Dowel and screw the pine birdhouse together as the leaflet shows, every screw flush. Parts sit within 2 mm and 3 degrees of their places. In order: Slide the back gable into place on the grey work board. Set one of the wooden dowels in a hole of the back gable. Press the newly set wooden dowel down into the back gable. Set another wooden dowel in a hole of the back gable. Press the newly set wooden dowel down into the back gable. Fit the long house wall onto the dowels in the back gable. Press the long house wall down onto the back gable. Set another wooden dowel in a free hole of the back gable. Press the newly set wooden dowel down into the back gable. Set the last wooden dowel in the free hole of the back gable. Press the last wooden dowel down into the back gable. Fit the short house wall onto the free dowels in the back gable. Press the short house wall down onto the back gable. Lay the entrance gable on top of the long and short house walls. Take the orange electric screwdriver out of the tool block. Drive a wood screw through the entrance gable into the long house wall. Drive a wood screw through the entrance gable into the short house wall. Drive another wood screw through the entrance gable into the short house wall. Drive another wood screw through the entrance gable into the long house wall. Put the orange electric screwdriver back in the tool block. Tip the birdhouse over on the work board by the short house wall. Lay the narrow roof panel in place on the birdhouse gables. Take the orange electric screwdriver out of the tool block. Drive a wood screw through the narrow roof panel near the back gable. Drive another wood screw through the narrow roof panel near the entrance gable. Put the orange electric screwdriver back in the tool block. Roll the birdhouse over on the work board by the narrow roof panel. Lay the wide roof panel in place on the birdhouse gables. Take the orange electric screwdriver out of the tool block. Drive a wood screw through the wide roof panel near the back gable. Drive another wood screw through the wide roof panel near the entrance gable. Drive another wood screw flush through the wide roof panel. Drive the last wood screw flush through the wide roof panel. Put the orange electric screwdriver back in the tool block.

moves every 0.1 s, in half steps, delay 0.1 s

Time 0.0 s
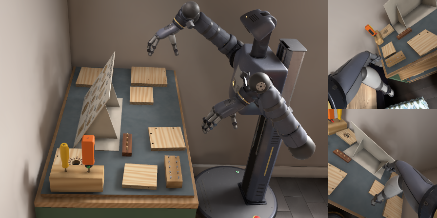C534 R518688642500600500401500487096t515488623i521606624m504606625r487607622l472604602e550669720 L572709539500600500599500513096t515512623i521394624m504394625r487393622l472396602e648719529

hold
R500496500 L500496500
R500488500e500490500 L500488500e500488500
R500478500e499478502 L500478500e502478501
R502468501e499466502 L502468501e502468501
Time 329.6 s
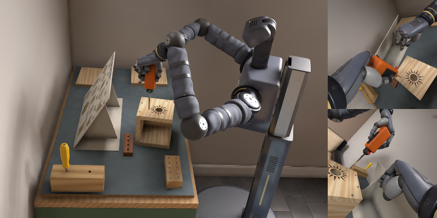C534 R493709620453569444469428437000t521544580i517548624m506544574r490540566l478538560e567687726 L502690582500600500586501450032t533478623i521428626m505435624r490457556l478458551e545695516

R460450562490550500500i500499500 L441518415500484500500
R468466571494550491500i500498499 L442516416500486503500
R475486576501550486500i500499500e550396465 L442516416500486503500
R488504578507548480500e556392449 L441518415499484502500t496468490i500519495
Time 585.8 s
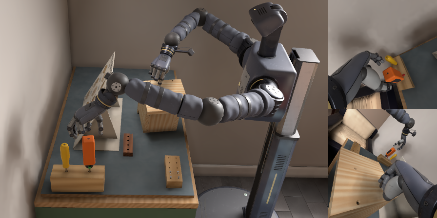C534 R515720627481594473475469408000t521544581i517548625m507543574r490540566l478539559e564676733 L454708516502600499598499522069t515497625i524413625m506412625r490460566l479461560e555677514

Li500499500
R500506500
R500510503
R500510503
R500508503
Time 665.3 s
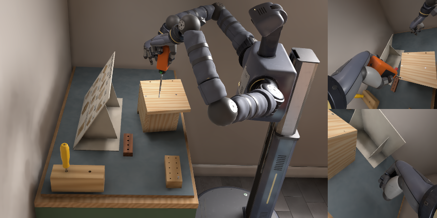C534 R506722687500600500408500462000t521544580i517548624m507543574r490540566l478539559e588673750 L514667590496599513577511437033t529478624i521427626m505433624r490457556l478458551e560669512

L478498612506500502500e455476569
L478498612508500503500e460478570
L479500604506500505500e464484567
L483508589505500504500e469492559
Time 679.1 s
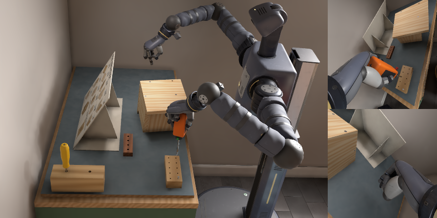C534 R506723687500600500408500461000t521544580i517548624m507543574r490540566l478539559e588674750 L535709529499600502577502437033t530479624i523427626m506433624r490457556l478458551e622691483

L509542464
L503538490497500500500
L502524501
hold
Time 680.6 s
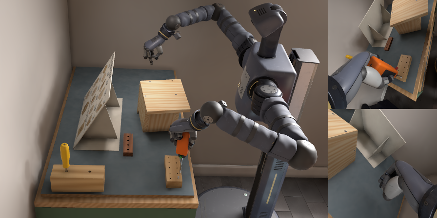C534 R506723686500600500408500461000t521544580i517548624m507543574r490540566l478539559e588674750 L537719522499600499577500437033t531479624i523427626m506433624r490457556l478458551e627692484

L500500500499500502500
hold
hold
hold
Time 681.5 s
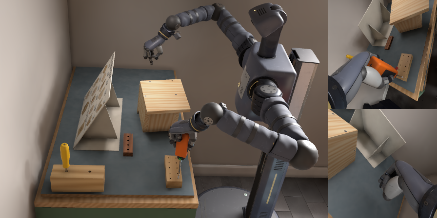C534 R506723687500600500408500461000t521544580i517548624m507543574r490540566l478539559e588674750 L537721521498600498577500437033t531479624i523427626m506433624r490457556l478458551e628691484

L502506501
L502508501
hold
hold
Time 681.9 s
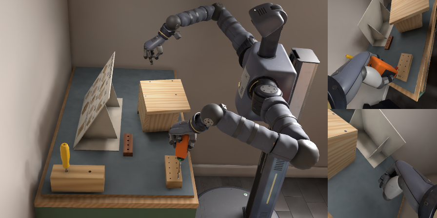C534 R506723687500600500408500461000t521544580i517548624m507543574r490540566l478539559e588674750 L537722522498600498577500437033t531479624i522427626m506434624r490457556l478458551e628691484

hold
L501506498
hold
hold
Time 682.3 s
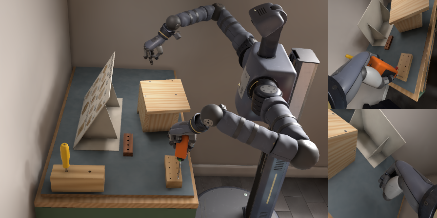C534 R506723687500600500408500461000t521544580i517548624m507543574r490540566l478539559e588674750 L537722522497600498577501437033t531479623i522427626m506434624r490457556l478458551e629691484

hold
L500508500
hold
hold
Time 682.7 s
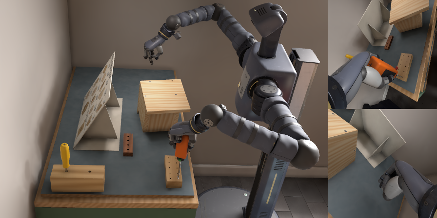C534 R506723687500600500408500461000t521544580i517548624m507543574r490540566l478539559e588674750 L537722522497600498577501437033t531479623i522427626m506434624r490457556l478458551e629691484

hold
hold
L501490498
L501474498
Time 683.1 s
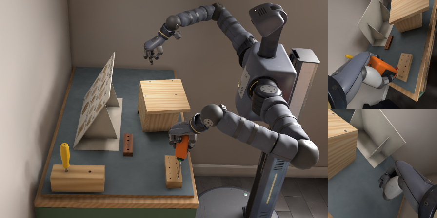C534 R506723687500600500408500461000t521544580i517548624m507543574r490540566l478539559e588674750 L537722522497600498577501437033t531479623i522427626m506434624r490457556l478458551e628691484

L500456500
L502446501
L502450501
L499460502
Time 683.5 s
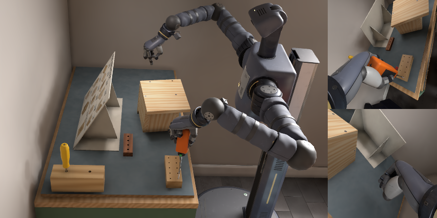C534 R506723686500600500408500461000t521544580i517548624m507543574r490540566l478539559e588674750 L537714521498600498577500436033t531479623i522427626m506434624r490457556l478458551e626691483

L499478502
hold
hold
Lt496467489m499512495
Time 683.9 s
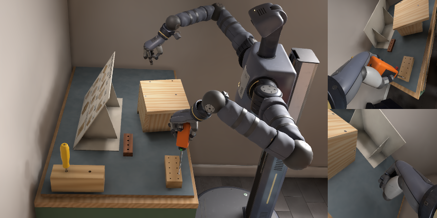C534 R506723686500600500408500461000t521544580i517548624m507543574r490540566l478539559e588674750 L537709522498600498577500436033t531479623i522427626m506434624r490457556l478458551e624691483

L502494501
L501476506
L501452513
L499428519
L500412524503500500500
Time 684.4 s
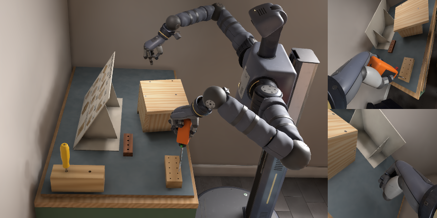C534 R506723686500600500408500461000t521544580i517548624m507543574r490540566l478539559e588674750 L537704523498600498577500436033t531479624i522427626m505434624r490457556l478458551e621691483

L499400529
L500398534502500501500e416480511
L499404549502500501500e414472517
L500414564503500500500e415466522
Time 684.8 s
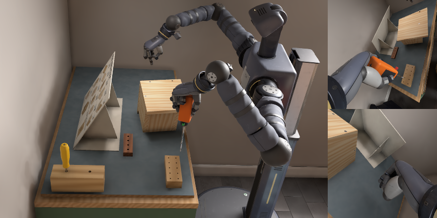C534 R506722686500600500408500461000t521544580i517548624m507543574r490540566l478539559e588673750 L536683529498600499577501437033t531479624i522427626m505434624r490457556l478458551e604689484

L499432580504500501500e418468527
L495450595506500502500e430470528
L497474604504500501500
L499488608504500501500
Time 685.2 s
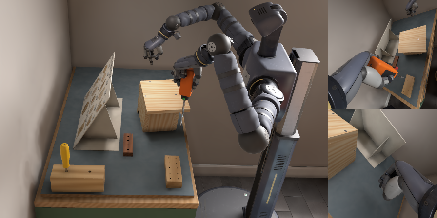C534 R506723687500600500408500461000t521544580i517548624m507543574r490540566l478539559e588673750 L536668546497600502577504437033t531479624i522427626m505434624r490457556l478458551e587682490

L499496608506500502500
L496498608508500503500
L496498608508500503500
L499498608506500502500
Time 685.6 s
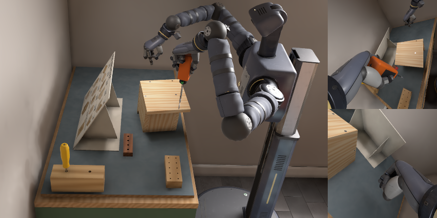C534 R506723687500600500408500461000t521544580i517548624m507543574r490540566l478539559e588673750 L535667573495600507577508437033t531479624i522427626m505434624r490457556l478458551e570675501

L499498608506500502500e448470551
L497498609506500502500e452466556
L499498608506500502500
L497498606508500503500
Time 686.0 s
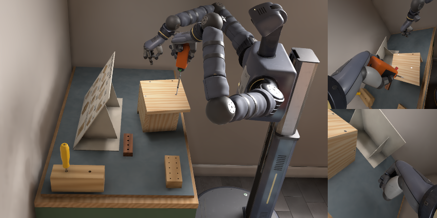C534 R506723687500600500408500461000t521544580i517548624m507543574r490540566l478539559e588673750 L534667595494599510577511437033t531479624i522427626m505434624r490457556l478458551e562670510

L497498606508500503500
L498498605506500502500
L498502595506500502500
L499510580
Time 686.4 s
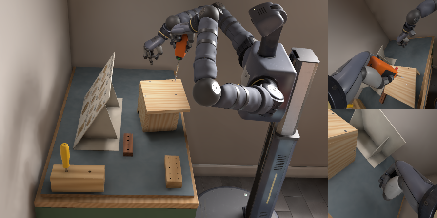C534 R506723687500600500408500461000t521544580i517548624m507543574r490540566l478539559e588673750 L533667622493599515577515438033t531479624i522427626m505434624r490457556l478458551e550663530

L498524550504500501500e486500529
L498532520
L499522502
hold
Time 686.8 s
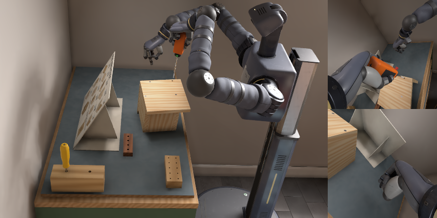C534 R506723687500600500408500461000t521544580i517548624m507543574r490540566l478539559e588673750 L533672632492598517577517438033t531479624i522427626m505434624r490457556l478458551e548663535

hold
hold
hold
L500498500
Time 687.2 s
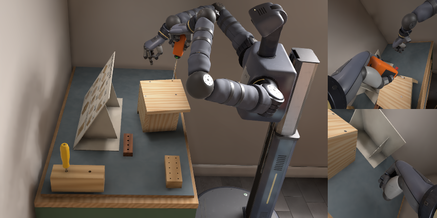C534 R506723687500600500408500461000t521544580i517548624m507543574r490540566l478539559e588673750 L533673631492598517577517438033t531479624i522427626m505434624r490457556l478458551e547664534

L500502500
L502506501
L500510503
L500512503
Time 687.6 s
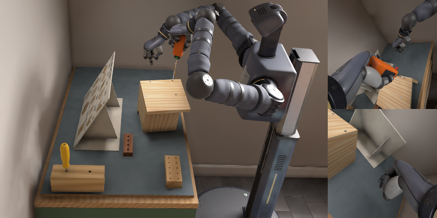C534 R506723687500600500408500461000t521544580i517548624m507543574r490540566l478539559e588673750 L533674632492598517577517438033t531479624i522427626m505434624r490457556l478458551e547664534

L500514503t496466488
L499514502
L499514502
L500514503
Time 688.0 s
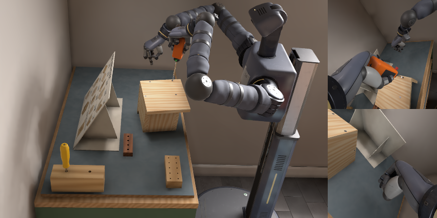C534 R506723687500600500408500461000t521544580i517548624m507543574r490540566l478539559e588673750 L532678632492598517577517438033t530479624i522427626m505433624r490457556l478458551e546667534

L500508503
hold
hold
hold
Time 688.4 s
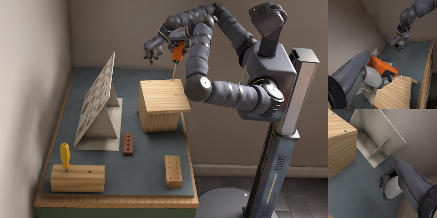C534 R506723687500600500408500461000t521544580i517548624m507543574r490540566l478539559e588673750 L532680633492598517577517438033t530479624i522427626m505433624r490457556l478458551e546667534

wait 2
L502504501
L502508501
L499512502
L499516502
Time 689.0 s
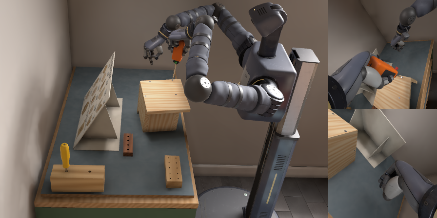C534 R506723687500600500408500461000t521544580i517548624m507543574r490540566l478539559e588673750 L532680633492598518577517438033t530479624i522427626m505434624r490457556l478458551e546668534

L498522503
L498526506
L497530508t490467489
L497532508
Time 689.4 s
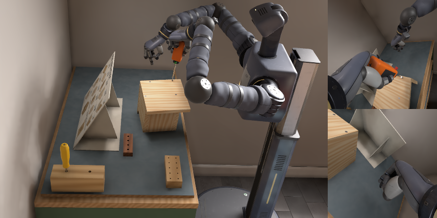C534 R506722686500600500408500461000t521544580i517548624m507543574r490540566l478539559e588673750 L533681633491598519577519439033t530478623i522427625m505434624r490457556l478458551e546669534

L495534506
L494534508
L493534507
L493534507
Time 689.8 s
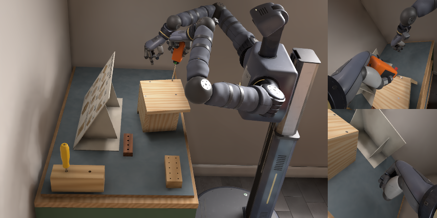C534 R507722686500600500408500461000t521544580i517548624m507543574r490540566l478539559e588673750 L533681633491598519577519439033t528479624i522427625m505433624r490457556l478458551e546669534

L494534508
L494534508
hold
L494536508
